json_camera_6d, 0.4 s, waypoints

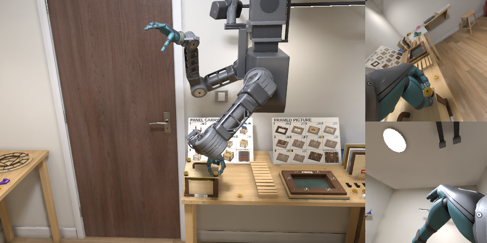R -121 -382 1490, -60 59 -54, -51 -81 -31, 96, tips 15 -12 123, 21 106 124, 4 106 125, -13 107 122. L 172 265 1693, 1 93 35, -100 5 -8, 26, tips 15 -26 124, 24 -67 125, 7 -68 126, -10 -42 58. Base. Camera 992, -3 -94 -35
{"right": {"position": [-0.121, -0.382, 1.490], "rotation": [0.616, -0.089, -0.782, -0.506, -0.806, -0.307], "gripper": 0.096, "thumb": [0.015, -0.012, 0.123], "index": [0.021, 0.106, 0.124], "middle": [0.004, 0.106, 0.125], "ring": [-0.013, 0.107, 0.122]}, "left": {"position": [0.172, 0.265, 1.693], "rotation": [0.090, 0.352, -0.932, -0.996, 0.045, -0.079], "gripper": 0.026, "thumb": [0.015, -0.026, 0.124], "index": [0.024, -0.067, 0.125], "middle": [0.007, -0.068, 0.126], "ring": [-0.010, -0.042, 0.058]}, "base": [0.000, 0.000, 0.000]}

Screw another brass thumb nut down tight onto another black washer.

{"right": {"position": [-0.121, -0.383, 1.490], "rotation": [0.615, -0.080, -0.785, -0.499, -0.810, -0.309], "gripper": 0.096, "thumb": [0.015, -0.012, 0.123], "index": [0.021, 0.106, 0.124], "middle": [0.004, 0.106, 0.125], "ring": [-0.013, 0.107, 0.122]}, "left": {"position": [0.172, 0.266, 1.691], "rotation": [0.835, 0.185, -0.519, -0.551, 0.304, -0.777], "gripper": 0.027, "thumb": [0.015, -0.026, 0.124], "index": [0.024, -0.068, 0.126], "middle": [0.007, -0.068, 0.125], "ring": [-0.010, -0.041, 0.065]}, "base": [0.000, 0.000, 0.000]}
